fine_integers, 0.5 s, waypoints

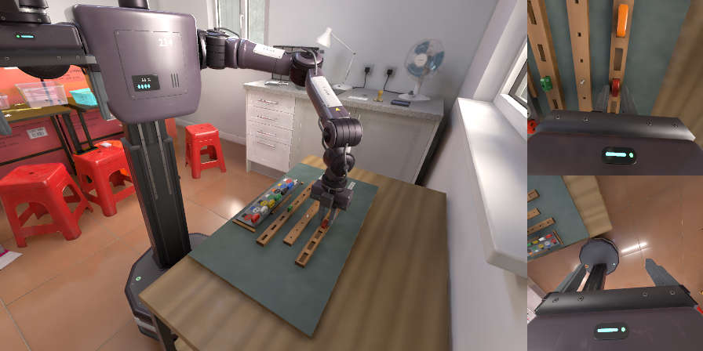R 373 -239 420, 0 0 -100, 0 -100 0, 110. L 551 292 49, 0 0 -100, 97 26 0, 21. Base. Camera 841 -242 536, -64 58 -50, 66 75 3
37307,-23934,42030,-31414,0,26,11000,55105,29177,4901,19111,24896,-20,2082,0,0,0

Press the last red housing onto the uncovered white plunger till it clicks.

37331,-23915,42026,-31412,0,44,11000,55070,29217,4291,19093,24880,-2,2082,-4,7,5
